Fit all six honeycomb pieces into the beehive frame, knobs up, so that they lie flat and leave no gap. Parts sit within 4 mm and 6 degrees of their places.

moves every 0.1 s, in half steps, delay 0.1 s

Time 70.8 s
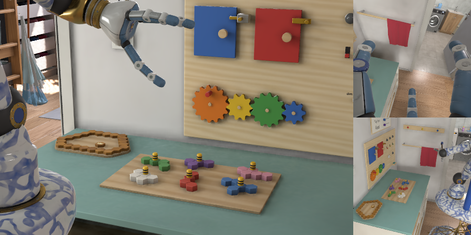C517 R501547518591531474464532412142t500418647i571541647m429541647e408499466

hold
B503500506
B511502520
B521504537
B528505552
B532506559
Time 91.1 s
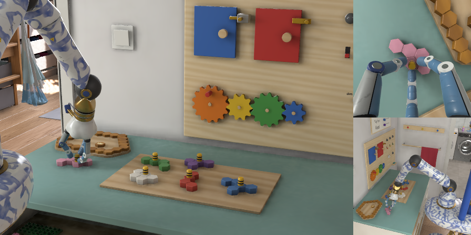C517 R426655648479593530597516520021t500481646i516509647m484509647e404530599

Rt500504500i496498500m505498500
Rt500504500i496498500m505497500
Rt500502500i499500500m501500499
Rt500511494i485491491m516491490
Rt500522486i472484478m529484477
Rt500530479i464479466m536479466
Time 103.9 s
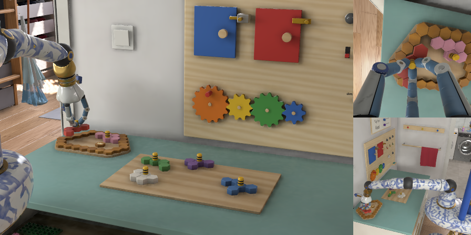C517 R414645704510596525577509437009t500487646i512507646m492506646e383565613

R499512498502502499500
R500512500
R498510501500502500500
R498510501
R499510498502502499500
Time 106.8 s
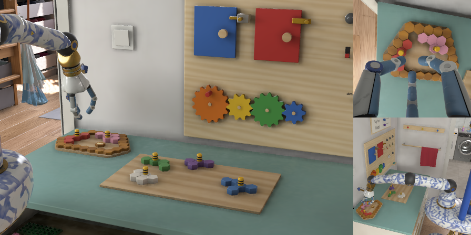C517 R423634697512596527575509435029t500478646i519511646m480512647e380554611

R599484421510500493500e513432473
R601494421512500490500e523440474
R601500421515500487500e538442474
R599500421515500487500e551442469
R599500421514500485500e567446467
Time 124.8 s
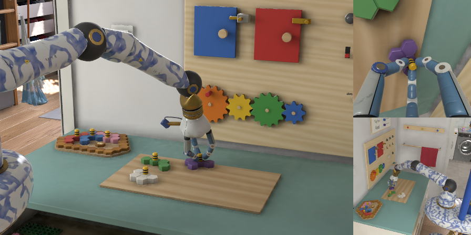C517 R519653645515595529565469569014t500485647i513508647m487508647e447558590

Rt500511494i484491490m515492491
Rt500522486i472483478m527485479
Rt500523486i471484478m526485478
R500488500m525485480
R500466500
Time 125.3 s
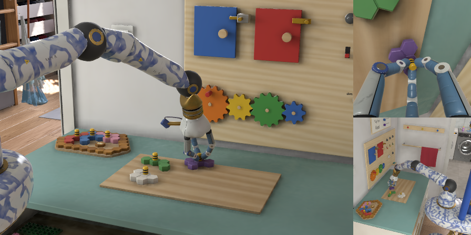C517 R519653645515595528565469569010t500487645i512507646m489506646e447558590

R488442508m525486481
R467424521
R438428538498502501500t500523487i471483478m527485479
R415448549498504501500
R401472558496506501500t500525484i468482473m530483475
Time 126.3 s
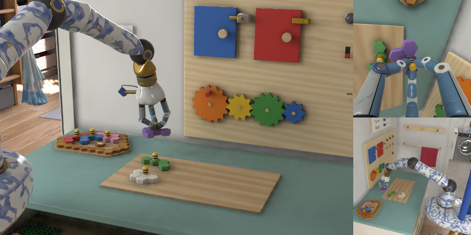C517 R482635668515596525570471566010t500487646i512507646m490506646e421541600

R394500562498506501500
R394500562496506501500
R396502564497506503500
R396504564499506503500
R401512560
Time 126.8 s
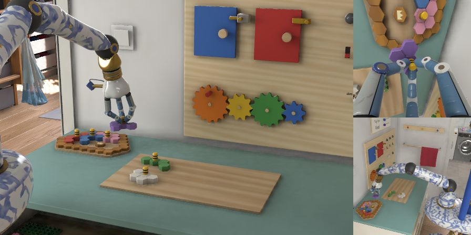C517 R455635685516596522574474562010t500487646i512506646m489506646e403545607

R408522556500502500500
R429534543500502500500t500523486i471483478m526485479
R456544526t500521487i472484479m525486481
R479538513501500502500t501523486i471483478m526485479
R493518504t501521487i472484479m525486481
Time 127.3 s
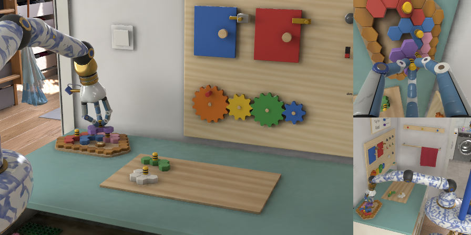C517 R436643696516596521575474561010t500487646i512506646m490506646e395556612

hold
hold
hold
R500502500500502500500
R500506500
R500510500499502498500
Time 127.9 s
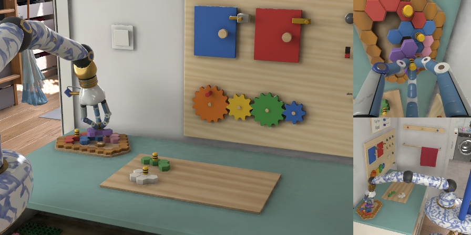C517 R435645696516596521576474560010t500487646i512506646m490506646e395558612

R500512500499502498500
R500512500497504499500
R500510500497504499500
R500510500
R498512501
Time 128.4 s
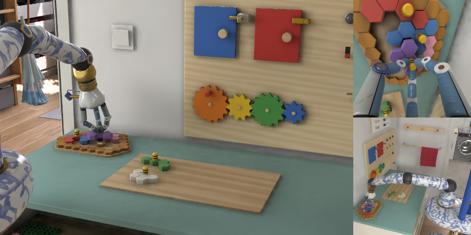C517 R435648696517597520577474559010t500487646i512506646m490506646e395561613

R500512500
R500512500
R500510500
R500510500
R502512499
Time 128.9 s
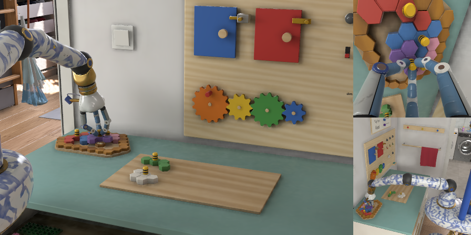C517 R435651696517597519577474559010t500487646i512506646m490506646e395564613

R501512497
R500508500
hold
R500502500
Rt501524485i469482475m528483476
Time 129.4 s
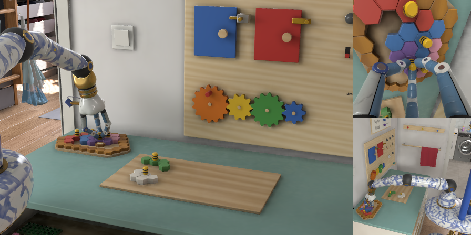C517 R435653696517597520577474559010t500488646i512507646m489507646e395565613

Rt501526482i466480471m531481472
R500502500t501514492i481489488m517489488
R500504500t500499500i500500501m500500501
Ri501500500m499501500
Rt500499500i501501500m499501500
R500502500t500498500i501501499m499501499
Rt500497500i502501499m498501499
R500482500t500492501i506503500m494503500
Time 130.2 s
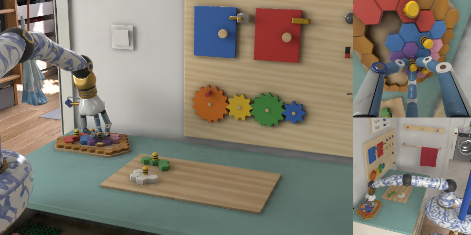C517 R435654696517597520577474559015t500485646i514509647m487508646e395565613

R500456500e489478497
R507428487499494498500i503502501
R517410467499484498500i501501500
R535412439503472495500
R553436413510462493500
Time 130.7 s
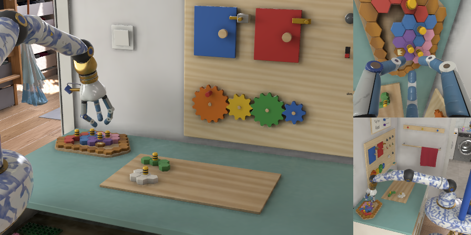C517 R438638692517596522572473564028t500478647i519511647m481511646e393554611

R560464396514456490500
R562484389512452484500
R561494387504452478500
R562498389494452475500
R561498391484452476500
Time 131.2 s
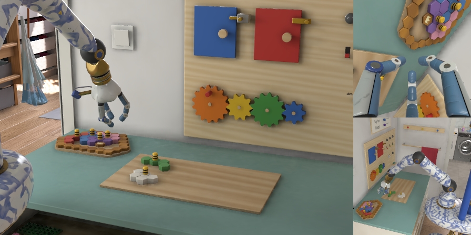C517 R454631665519591537535459584028t500478647i519511647m481511646e403523594

R562500395471452480500
R562502397458456486500
R563504399451458492500
R562510401451462496500
R561518406458468500500
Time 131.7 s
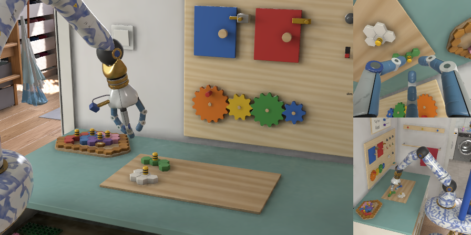C517 R470631637520597516492485599028t500478647i519511647m481511646e412516585

R551530421470476503500
R535540445482486501500
R518536469490492501500
R507518487
hold
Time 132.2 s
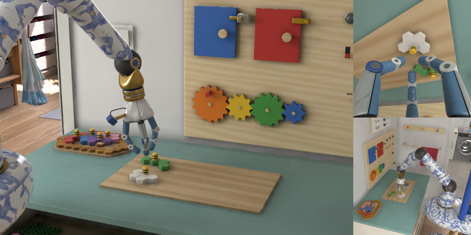C517 R479639621517598500476504597028t500478647i519511647m481511646e421521586

hold
hold
R501520497
R501540496
R501552496
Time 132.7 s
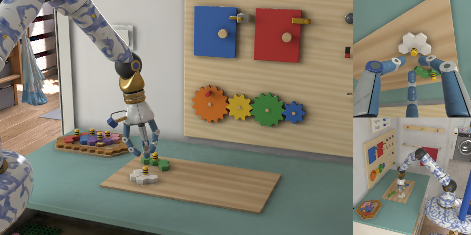C517 R480642620517598500476505597028t500478647i519511647m481511646e421522586

R499550498e508530520
R499542498
R500530500
R500516500
hold
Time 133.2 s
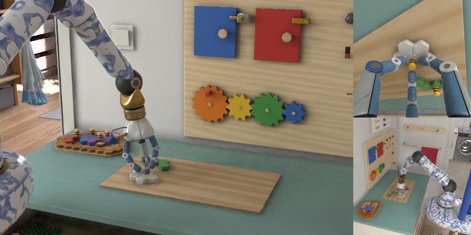C517 R480653620517598500476505597028t500478647i519511647m481511646e424529591

hold
hold
Rt500505500i496497500m504498500
hold
Rt500505500i496497500m504498500
Rt500505500i496497500m504498500
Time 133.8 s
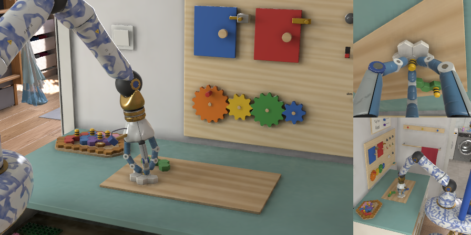C517 R480654620517598500476505597021t500482647i516509647m484509646e425530591

Rt500505500i496497500m504498500
Rt500505500i495498500m504497500
Rt500501500i499500500m504497500
Rt500506497i491495496m508495496
Rt500518489i477487484m522487484
Rt500524485i471483477m527484478
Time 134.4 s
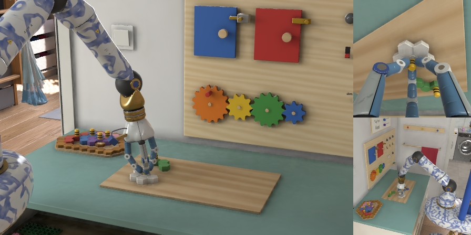C517 R480653620517598500476505597012t500486647i512507647m488507647e424530591

R500486500t500522486i473484478
R500460500i473485479m526485480
R492438515500492500500t500521487
R479424540500476500500
R466430565500460500500t500523486i472484477m527484478
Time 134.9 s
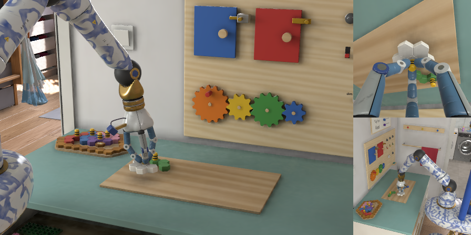C517 R479646621517598500474504596010t500488646i511506646m489507646e422525589

R456452581501448502500t500525483i469482473m530482474
R452476588501440502500t500528481i466480469m533481470
R452490590501438502500t500529480i465480468m534480468
R452498588501436502500
R453500586501436502500
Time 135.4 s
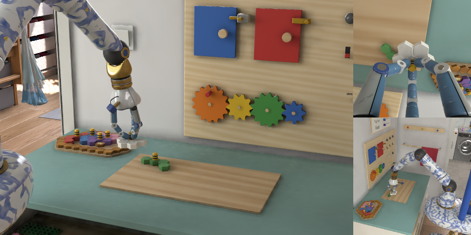C517 R467635644514599508429504570009t500488646i511506646m489507646e418522588

R453500584501436502500t500526483i468481472m531481473
R455500585501436502500t500529480i465480467m534480468
R454500588501436502500
R452504590501438502500
R451510593503444501500
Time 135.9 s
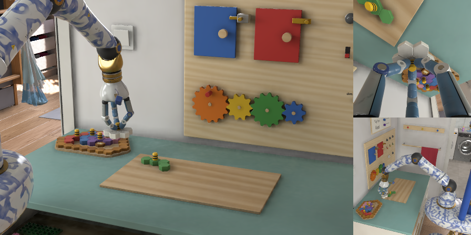C517 R454635667506599513402504518009t500488646i511506646m489507646e421531594

R452522590502450499500
R460534575502462499500
R474546550502478499500
R487540525
R496522508503498501500
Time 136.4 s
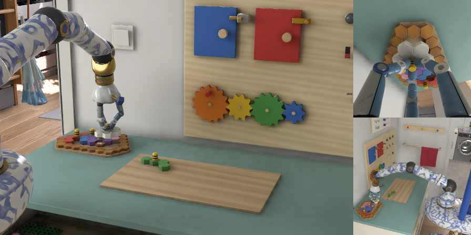C517 R444644686502599514401504484009t500488646i511506646m489507646e420551604

Rt500527482i467481471m532481471
R500500500t500521487i473484479m526484479
Rt500520488i474485480m525485480
hold
R500502500
R502506499
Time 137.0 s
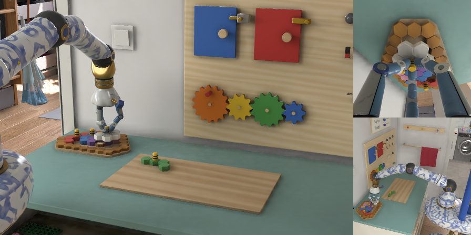C517 R444645687501599515401504484009t500488646i511506646m489507646e421553605

R502510499497500499500
R502510499
R501510502
R500510500
R500510500498500501500
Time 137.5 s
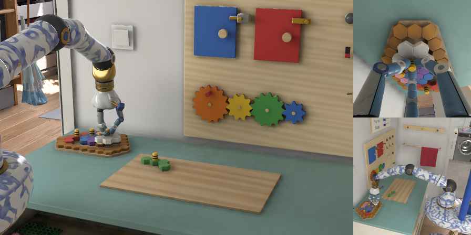C517 R444647687502599514401504484009t500488646i511506646m489507646e420556606

R500510500
R500510500
R500510500
R500510500
R500510500
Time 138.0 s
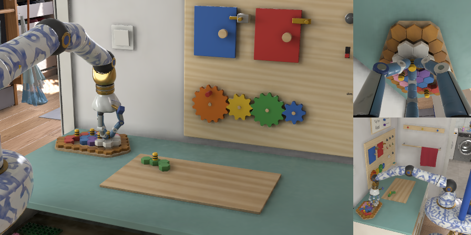C517 R444651687501599513401503484009t500488646i511506646m489507646e421558606

R500512500t500522487i472484478m527484479
R500516500t500525484i469482474m530482475
R500510500t500521488i473485480m525485481
R498514501t500524485i470483476m528483477
R501508502t500521488i473485480m525485481
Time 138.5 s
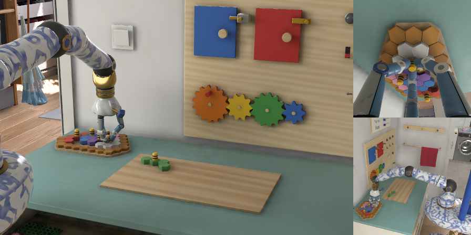C517 R444654687501599513401503484009t500488646i511506646m489507645e421560607

R500504500
Rt500523485i470483475m529483476
Rt500526482i467481471m531481472
Rt500529480i465480467m534479468
Rt500515492i480488487m519488487
R500504500t500499500i500500501m500500501
Rt500499500i501500500m499500500
Rt500498500i501501500m499501500
Rt500498500i501501499m499501499
R500502500t500498500i502501500m498501500
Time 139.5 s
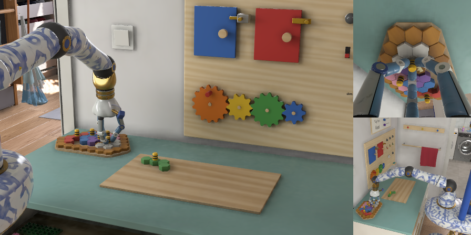C517 R444654687501599513401504484014t500486646i513507646m487508646e421561607

R500486500t500494500i506504500m494503500
R500458500t500494500i507505500
R508428493505500496500i505504500e491434486
R521408479514502490500t500498501i502502501
R539412458526504483500i500500501
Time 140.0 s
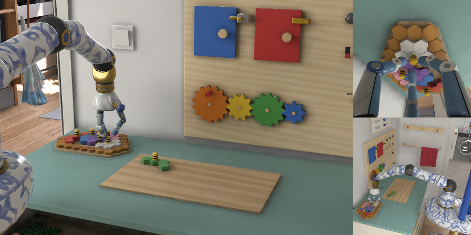C517 R445647686502599514401505484027t500479646i519511646m482511646e420554605

R560436437539506477500
R577462424538506476500
R585480415521506481500
R589494416493506492500
R586502425459506504500
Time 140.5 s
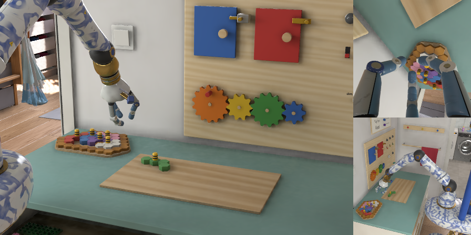C517 R462631671521589540404526492028t500478647i519511647m481511646e421524588

R580508435439508513500
R574518442435508514500
R564528449447506510500
R543538464466504506500
R523538478484502503500
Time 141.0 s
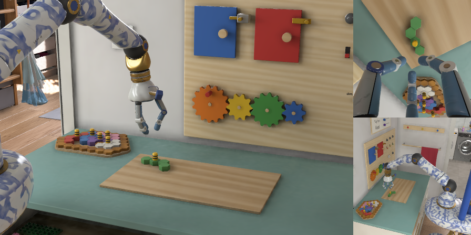C517 R481634654516599501402516489028t500478647i519511647m481511646e432539592

R509522489
R503506495497500499500
hold
hold
R499520498
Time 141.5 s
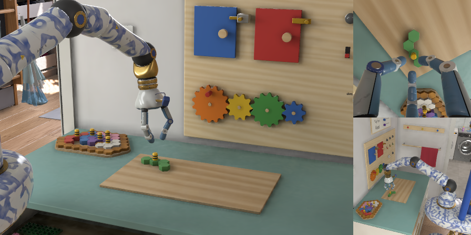C517 R485640649514598489401513489028t500478647i519511647m481511646e434545594

R501540496
R501552496
R499550498
R499542498
R500530500
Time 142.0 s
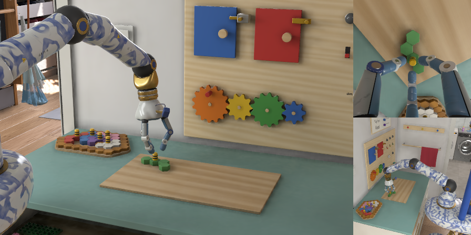C517 R485649648514598489401513489028t500478647i519511647m481511646e435550596

R500516500
hold
hold
hold
Rt500506500i495497500m503498501
hold
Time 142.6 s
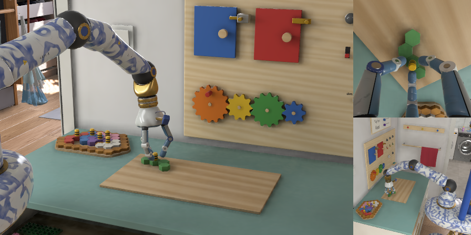C517 R485654648514598489401513489028t500478647i519511647m481511646e436552596

Rt500506500i495497500m504498501
Rt500506500i495497500m505497500
Rt500506500i495497500m506497500
Rt500506499i495497499m506497499
Rt500507497i492495496m508495496
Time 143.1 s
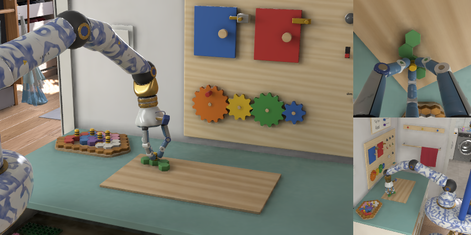C517 R485653648514598489401513489014t500487647i513507647m486508648e436552596

Rt500518489i477487484m523487484
Rt500528480i466480470m534480470
Rt500530478i463479465m537479466
R500486500
R500460500m536479467
R491440505500512500500t500528480
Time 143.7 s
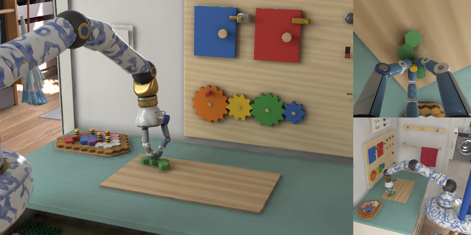C517 R485653648514598489401513489009t500490646i511507646m488507646e436552596

R476432516500536500500
R462440526500556500500
R453456531499566503500
R451474532499568503500
R451486532498570501500
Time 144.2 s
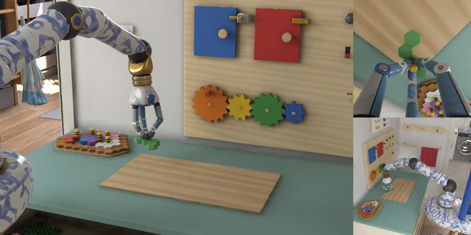C517 R478638653509599486404512524009t500490646i511507646m488507646e431547598

R453492531498570501500
R455494531500570500500
R456498528500572500500
R458498526500572500500
R460500525500570500500
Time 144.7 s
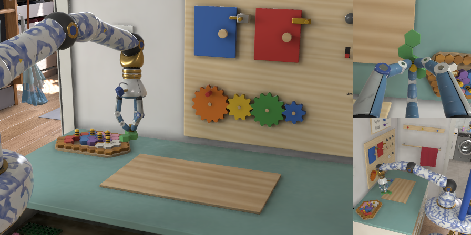C517 R465635661499599484438512577009t500490646i511507646m488507646e427554603

R460500525500570500500
R460500525500570500500
R460498527500572500500
R460498525500572500500
R460500525502570499500
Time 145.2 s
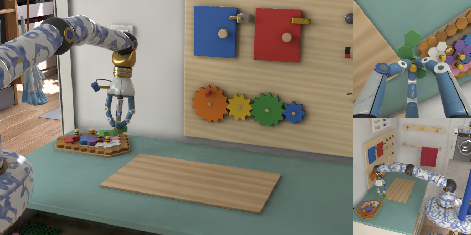C517 R455635667491599487491512599009t500490646i511507646m488507646e423558605

R458500526502570499500e471480507
R458498526500572500500
R456500528500572500500
R454502529500570500500
R453502529499570498500
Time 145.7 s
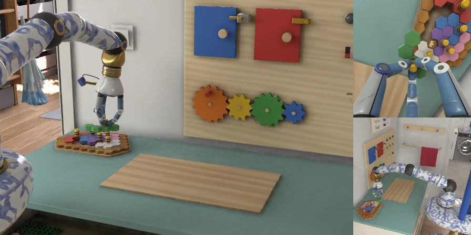C517 R443636676485599497559511580009t500490646i511506646m488507646e417554607

R447506531499570498500t500527480i463480465m537480466
R445514534499568498500
R445522534500564500500
R454532529500550500500
R468542518500530500500
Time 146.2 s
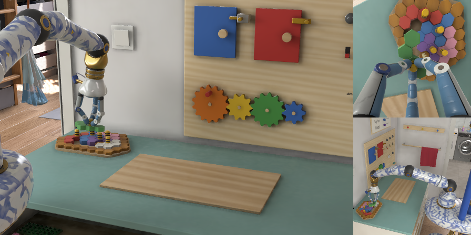C517 R429639684487599506595510531009t500491645i511507646m488508646e407553609

R483536512502514499500
R493520504502506499500
hold
hold
Rt500526482
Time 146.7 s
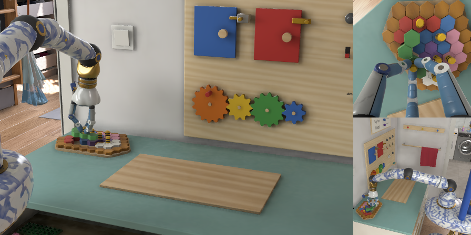C517 R425646687488599508598510516009t500491645i511507646m488508646e404556611

R500500500
R500504500499502498500
R497510499500502494500
R496510499500502494500
R496510499500502494500
R498510501500502494500
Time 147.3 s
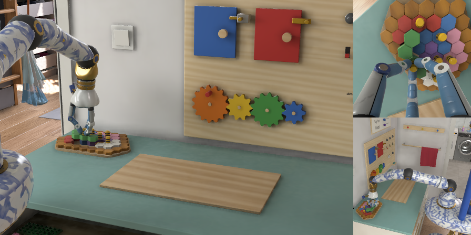C517 R424647687491599508599507515009t500491645i511507646m488508646e402556611

R497512499501502496500
R499510498
R500510500i462481465
R500510500
R500512500
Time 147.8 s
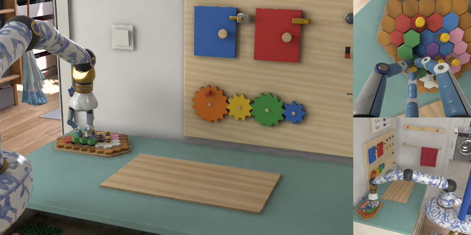C517 R424650687494599509599504514009t500491645i511507646m488508646e400557611

R499512498
R500512500
R502512499
R500508500
R500502500
